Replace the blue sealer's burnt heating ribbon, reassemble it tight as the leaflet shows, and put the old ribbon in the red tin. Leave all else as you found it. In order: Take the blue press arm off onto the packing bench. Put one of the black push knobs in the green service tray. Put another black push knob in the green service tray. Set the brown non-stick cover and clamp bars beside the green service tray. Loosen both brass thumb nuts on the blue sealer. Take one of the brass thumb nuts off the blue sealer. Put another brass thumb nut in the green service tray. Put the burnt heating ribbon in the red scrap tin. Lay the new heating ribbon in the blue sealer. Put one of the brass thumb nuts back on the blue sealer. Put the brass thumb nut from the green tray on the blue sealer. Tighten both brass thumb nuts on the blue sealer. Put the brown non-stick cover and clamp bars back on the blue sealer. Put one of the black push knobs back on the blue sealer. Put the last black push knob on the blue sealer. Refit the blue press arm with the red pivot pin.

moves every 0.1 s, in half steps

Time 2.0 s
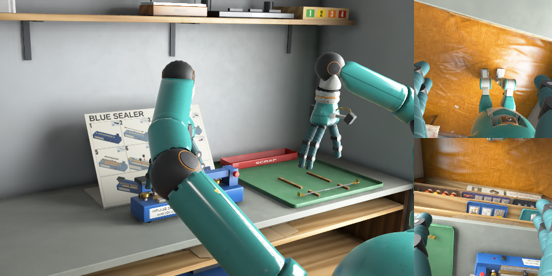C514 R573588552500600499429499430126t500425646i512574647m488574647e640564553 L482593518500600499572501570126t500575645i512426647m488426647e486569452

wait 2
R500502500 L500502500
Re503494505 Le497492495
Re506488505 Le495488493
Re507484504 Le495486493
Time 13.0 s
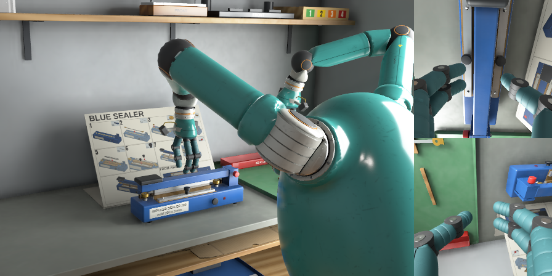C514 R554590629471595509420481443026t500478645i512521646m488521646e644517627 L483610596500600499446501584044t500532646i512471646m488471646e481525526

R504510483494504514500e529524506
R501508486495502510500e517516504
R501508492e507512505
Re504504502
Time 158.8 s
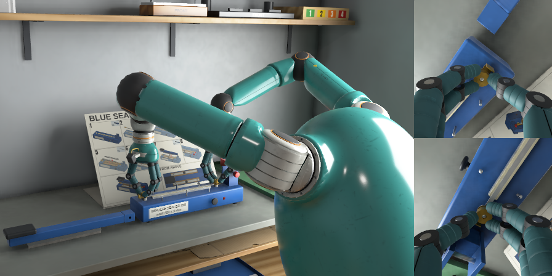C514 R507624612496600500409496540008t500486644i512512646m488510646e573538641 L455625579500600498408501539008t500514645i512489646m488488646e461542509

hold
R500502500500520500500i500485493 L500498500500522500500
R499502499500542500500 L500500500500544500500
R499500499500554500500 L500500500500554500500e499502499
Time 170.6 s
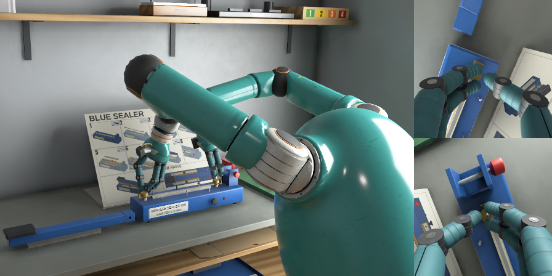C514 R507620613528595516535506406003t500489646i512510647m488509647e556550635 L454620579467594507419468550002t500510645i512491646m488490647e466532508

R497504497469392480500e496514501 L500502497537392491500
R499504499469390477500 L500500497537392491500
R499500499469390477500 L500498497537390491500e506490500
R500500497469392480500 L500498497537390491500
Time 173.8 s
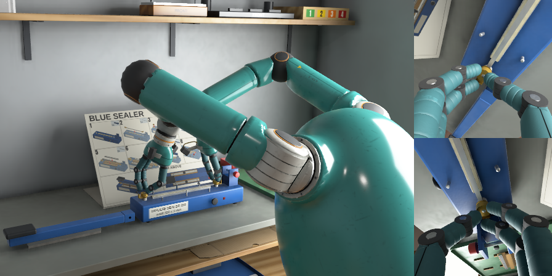C514 R507622611527595516479489597002t500490646i512512647m488506646e554537626 L457622579467594507573530438003t500509645i512490647m488489647e464536507

R499504501533612519500i500493498 L490510495460610509500e497506500
R498502504533612522500 L490508498460612509500e494508500
R498504504531604520500i500494498 L492506499464604508500t500503502e496504498
R497502505522568513500i500499500 L495504497476568506500t500502501
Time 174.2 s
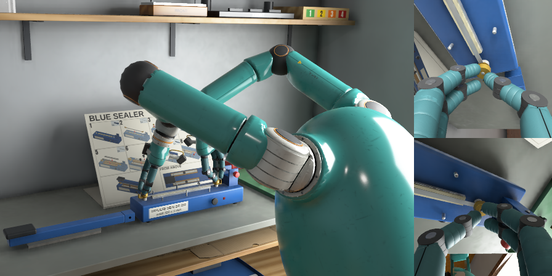C514 R507622611528595516557470577001t500490646i512506646m488509646e553531621 L455622579468594507503508400003t500510645i512489647m488490647e464536507

R500500506510528505500i500503501 L496498498489528502500i500503499
R500494506 L497494500497506500500
R501490504500500500500 L497488500500498500500t500500499i500505499
R501490501t500501499 L499490499
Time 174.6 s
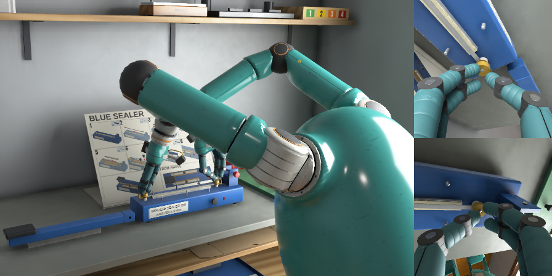C514 R506621612528595517565469569003t500488646i512508646m488509646e553530621 L455621578468594506492504400004t500511646i512490647m488490647e464536506

Ri500501500 Lt500499499i500502499
Li500499500
Li500499500
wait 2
R499502499486454491500 L501502501516454497500
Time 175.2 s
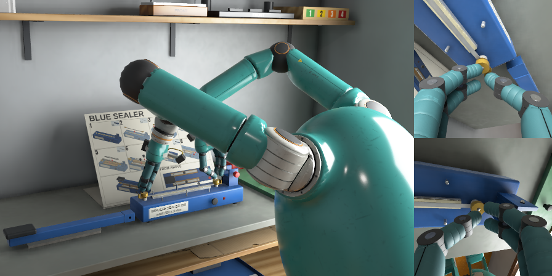C514 R507620611528595517565469569002t500490645i512509646m488509646e554530621 L455621578467594506492504400003t500511645i512491646m488490647e464535506

R501504499473408481500 L501504501532410493500
R503504500469392480500e504524523 L501502501539392492500e503498503
R503502500469392480500 L504498502539392492500
R503498500467392478500 L504498502537392491500e507490505
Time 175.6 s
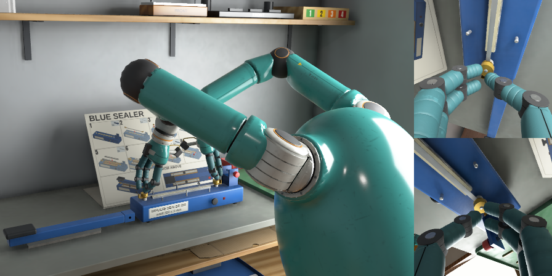C514 R507621611528595517496484599002t500489645i512509646m488509646e554535625 L456621579467594506561526425003t500511645i512491646m488490647e464535507

R501496501467392478500 L500496503537392491500
R501498501467390478500e503516513 L500500503537390491500
R501500501469392480500 L500502503539390492500
R501500501469390480500 L500502503539390492500
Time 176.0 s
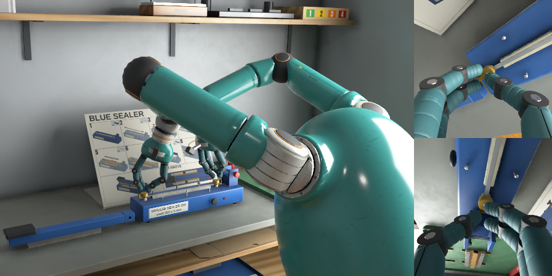C514 R507620611528595517425511565002t500489645i512509646m488509646e556539629 L456620579467594506594533502003t500511645i512491646m488490647e465534508

R503502503467390478500 L500504503537392491500e504498507
R500502503467392478500e501518510 L500502503537392491500
R500502503469392480500 L499500501539392492500
R500500503469392480500 L499498501539390492500
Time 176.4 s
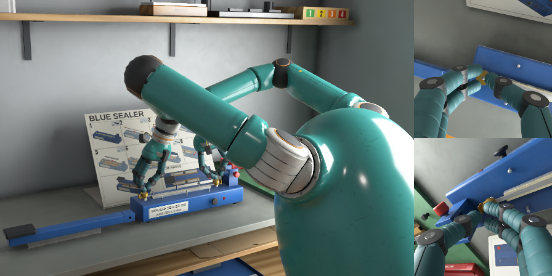C514 R507620612528595516406530485002t500489645i512509646m488509646e556544632 L455621580467594507562516577003t500511645i512491646m488490647e466533508

R500502503467390478500e499520508 L499498501537390491500
R497500503467390478500 L499498501537392491500
R497500503469390480500 L497498500537390491500e505492503
R497500500469392480500 L496500498537390491500
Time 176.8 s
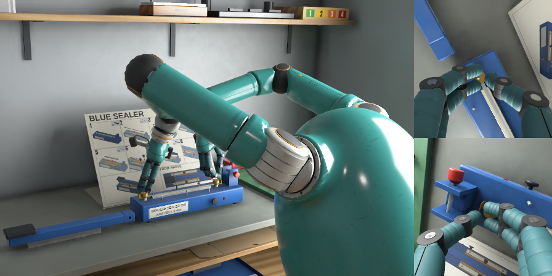C514 R507620613528595516454528416002t500489645i512509646m488509646e557548634 L455620580468594506485488598003t500511645i512491646m488490647e466532509

R497498500470392478500e497514503 L497500500539392492500
R497500500467390478500 L499502499539390492500
R497502500467390478500e497514503 L497502497537390491500e507492505
R497504500469390480500 L497500497537392491500
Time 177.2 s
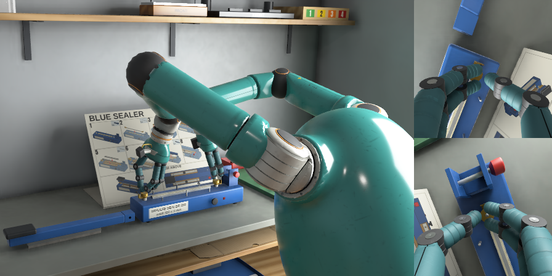C514 R507620613528595516534506406002t500489645i512509646m488509646e556551635 L454621579468594507419469549003t500511645i512491646m488490647e467531509

R497502497469392480500 L500500497536392492500
R500502497469392480500e500512503 L500500497537390491500
R499502499469390480500 L500498497537390491500
R499500499469390480500 L500498497537392491500e508488503
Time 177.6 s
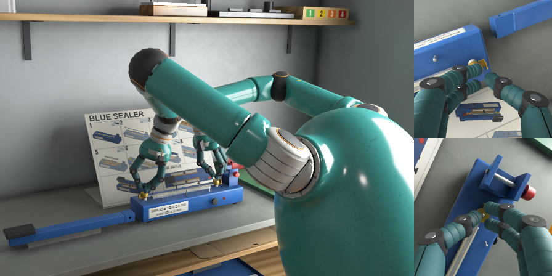C514 R506620612528595517591480463002t500489645i512509646m488509646e556554635 L454620579468594506410472466003t500511645i512491646m488490647e468529509

R500502497471398480500 L501502499536398492500
R499506499481436488500 L501508499523436496500
R500516497 L501518499
R500514500500502500500 L500514500497504500500
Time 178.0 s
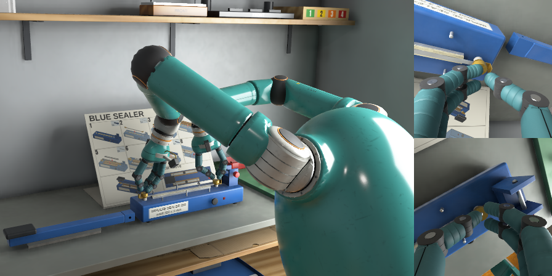C514 R506621612528595516595470513001t500490645i512509646m488509646e555557636 L455621579467594507437484424002t500511645i512493645m488490647e469528510

R501510499505518503500t500499501 L499512499493518501500
R501510501515550508500e500496500 L497510497483548505500i500496502
R503510503523580514500t500497502e499492499 L496510498471578507500i500495503
R502508506529598517500e503490500 L496510498464598508500i500494504
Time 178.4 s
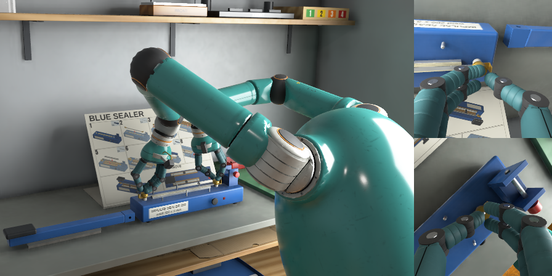C514 R506622611527595516595477478000t500493643i512509646m488509646e555556635 L455622579467594507416475451001t500511645i512494644m488490647e468530510

R504508507530608519500t500494503e503490500 L497508500461608508500i500493504
R504506507533612519500t500493503e506488500 L497508500460610509500i500493504
R504506507534612520500t500493503e504486499 L496508501461610510500i500492504
R504506507534612520500t500497501e504486499 L497508500460612509500
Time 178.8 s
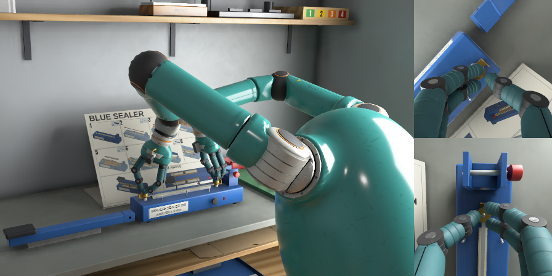C514 R507622612528595516550500413005t500488646i512509646m488511646e556553635 L455622580467594507412467533002t500511645i512492646m488491647e467531510

R502506506534612520500t500501499e501490499 L496506498460612509500i500493503
R502506506534612520500t500503499 L495506497460610509500
R502508506534612520500m500495499e502484496 L493506495460610509500
R502510509534612520500m500494499e500482494 L492506494461610510500m500497501
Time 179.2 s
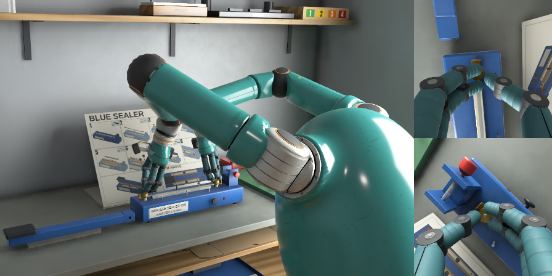C514 R507621611527595516480522404005t500489646i512509646m488513647e556550634 L456622581468595507459480589001t500511645i512490647m488494646e466533510

R504512507534612520500m500493499e500486494 L489506494461610510500m500495501e500502497
R505510506533612519500m500491499e502486496 L489506494461610510500m500493502
R507506505533612519500m500491498e499484493 L488506495461610510500m500491503
R505506503533614519500m500489497e499484493 L488506495461612510500i500497501m500489504
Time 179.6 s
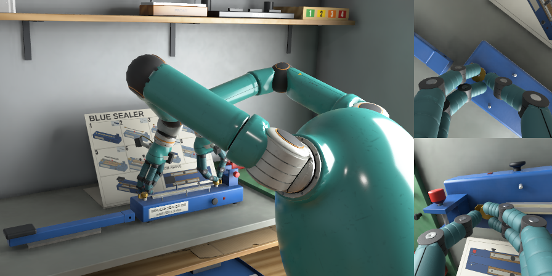C514 R507622612527595516411531467004t500490645i512508646m488514649e556546633 L457623580468595507548510587000t500511645i512489648m488498643e466533510

R504504502533612519500m500489496 L489504496461610510500m500486506
R504504502533612519500i500503502m500488496e496484490 L493506495461610510500i500502498m500484506
R503504500531612520500m500490496 L495504494461610510500i500504498m500483507
R500506500533612519500i500506503m500495498e494480484 L493504495461612510500m500484506
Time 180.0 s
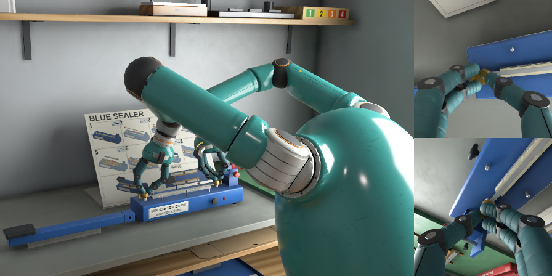C514 R508622611528595516415516550000t500490645i512504644m488504645e556543631 L456623579467594507593531520006t500511645i512488647m488487647e465534509

R497506500534610520500i500508504m500504501 L496506496460612509500t500499500m500499501
R496506501534610520500i500511505m500506502 L495506494460610509500m500506498
R497508503533612522500i500513506e494482484 L492508494460610509500i500501500m500508498e499502496
R496508504533612522500i500514506m500503501e495478483 L490508495460610509500t500500501m500506498
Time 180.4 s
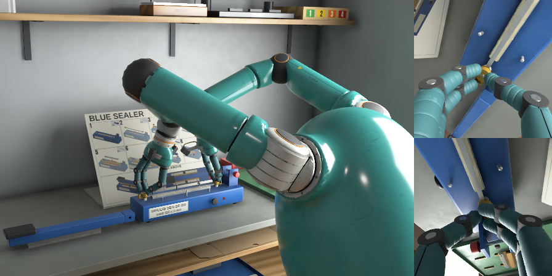C514 R507622610528595516480489597000t500490645i512502643m488508646e554538627 L456623579468594507573529438004t500510645i512490647m488487648e465535508

R497506505533610522500i500516506e494478481 L490508498460610509500
R498506507533610519500i500517506 L492506499461610508500
R498504507530606519500i500515505 L489504499464604508500
R497502505522568513500i500499500e495484483 L492502499476568506500
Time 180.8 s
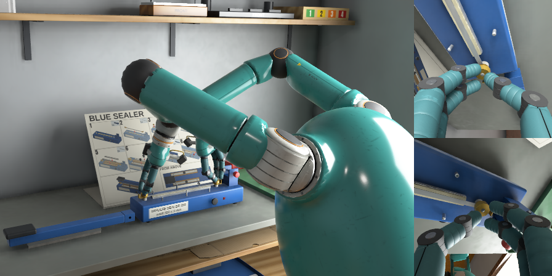C514 R506622611528595516557470577006t500490645i512518649m488509647e553534623 L456623578468594507503508400003t500510645i512489647m488490647e464536507

R500498506510528505500i500493498 L493500498490528504500t500501501i500502499
R500494506i500491497 L496494498i500503499
R501488504500500500500 L496488498500500500500i500504499
L497490500500498500500
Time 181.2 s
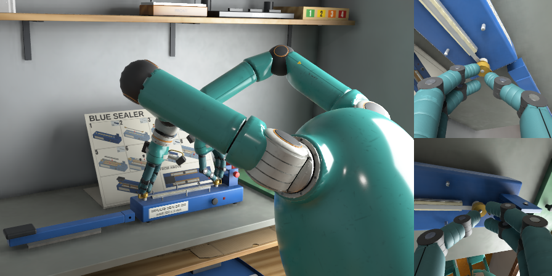C514 R506621612528595516566469569004t500489646i512511647m488509647e554532622 L455621578468594506492504400003t500511646i512490647m488490647e464535506

Lt500500499i500502499
hold
Li500499500
hold
R500500500
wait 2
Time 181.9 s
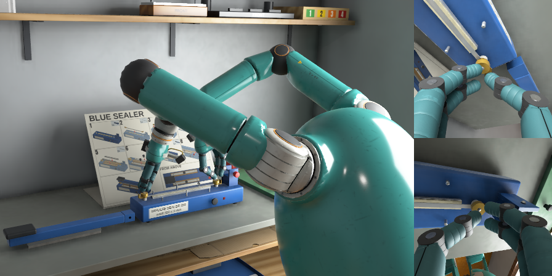C514 R506620611528595517565469569002t500490646i512510647m488509647e554532622 L455621578468594506492504400003t500510645i512491646m488490647e464535507

R500502500486454491500 L500502500516454497500e503494500
R501502499473408481500 L503504500532410493500
R503504500467392478500 L504502502537392491500
R503504500467392478500e506524522 L504500502537392491500e505494506
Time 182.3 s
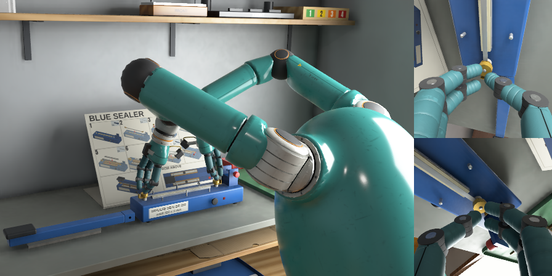C514 R507621611528595516507481598002t500490646i512510647m488509647e554535625 L455621578468594506553523418003t500510645i512491646m488490647e464535507

R503500500469392480500 L500496503539392492500
R503496500469390480500 L501498501539390492500
R501496501469390480500e508514515 L501500501537390491500
R501498501467392478500 L500502503537392491500
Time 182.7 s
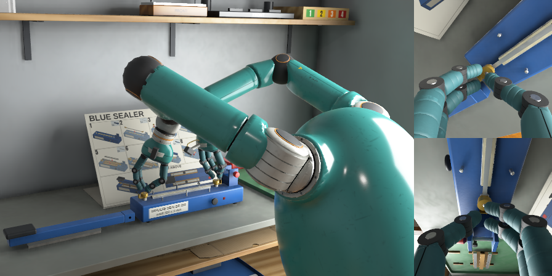C514 R507620612527595517431507572002t500490646i512510647m488509647e556539629 L456621579468594506594533491003t500510645i512491646m488490647e465534508

R501500501467392478500 L500502503539392492500e505494506
R503502503467390478500 L500504503537390491500
R501502504467390478500e502520511 L498500504537390491500
R500502503467392478500 L497502503537390491500e505494506
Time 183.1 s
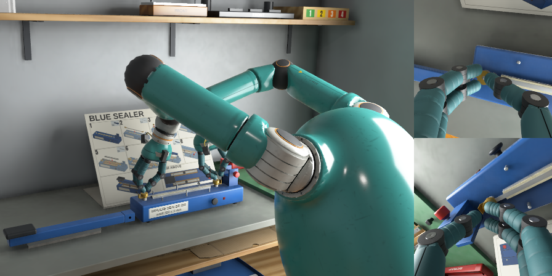C514 R508620612528595516404529495002t500490646i512510647m488509647e556544632 L455621580468594506569519570003t500510645i512491646m488490647e466533509

R500502503469392480500 L499500501539392492500
R497500503469390480500 L499496501539390492500
R500504503467392478500e498518507 L500498500537392491500e504494504
R497498500467390478500 L497498500537392491500
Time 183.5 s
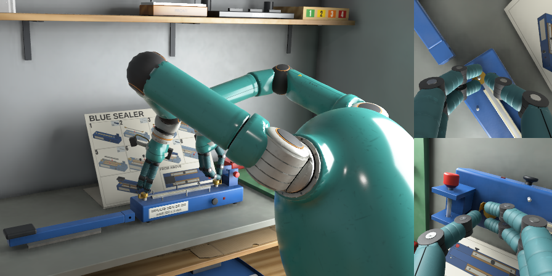C514 R507620613528595516445530422002t500490646i512510647m488509647e557548634 L455621580468594507495491600003t500510645i512491646m488490647e467531509

R496496501469390480500 L497498500536392492500
R496500501469392480500e498514504 L496500498537390491500e505492506
R499502501469392480500 L499502499539390492500
R497502500469392480500 L497502497537392494500
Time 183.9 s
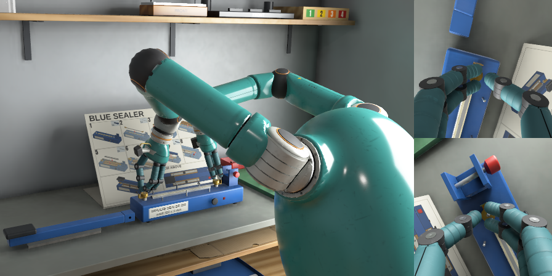C514 R507620613528595516524510403002t500490646i512510647m488509647e556551635 L454621580467594506425470559003t500510645i512491646m488490647e468530510

R499502499467390478500e496514501 L499502499537392491500
R497504497469390480500 L499500499537390491500e507490502
R497502497469390480500 L500498497537390491500
R500502497469390480500 L502498496539390492500
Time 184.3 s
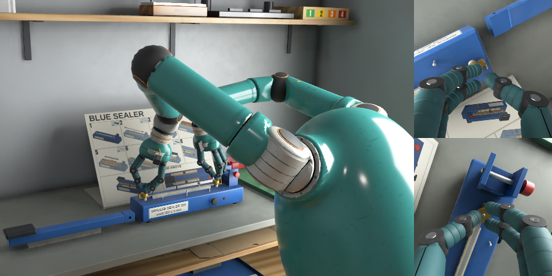C514 R506621612528595516587483453002t500490646i512510647m488509647e556555635 L454621579468594506408470476003t500510645i512491646m488490647e469528510

R500500497469392480500 L502500496539392492500e511486504
R499500499470398481500 L501500499536400492500
R500508497481436488500e497506500 L501508499522436494500
R499512499 L500514500
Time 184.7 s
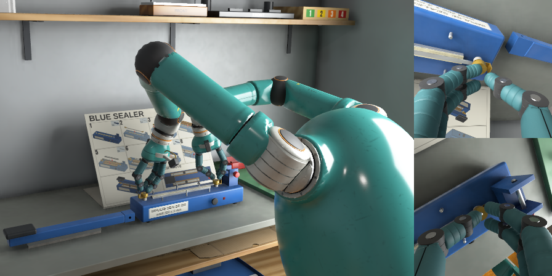C514 R506621612528595516595470513002t500490645i512510647m488509647e556557636 L455621579467594507437483424002t500510645i512492646m488490647e471526511

R500510500501502499500 L499512499499502499500
R501510501504516502500 L497510497493518501500
R501510501511538506500t500498501 L496510498483548505500i500498502
R503510503518560511500 L497510500471580507500i500497502
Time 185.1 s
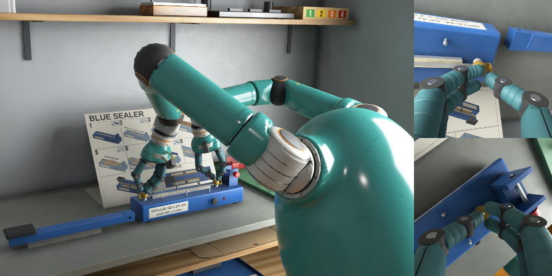C514 R506622612527595516596473493000t500493644i512510647m488509647e555557636 L455622579467594507421477443001t500510645i512494645m488490647e470527511

R504510504522574513500t500496502 L497510500464598508500i500496503e494508500
R502510506523582514500t500495503 L496510501461608508500i500495503
R502508506523584514500t500494503e501490499 L496508501460610509500i500494504
R504506504526586514500t500493503e501488499 L496506501461610510500i500494504
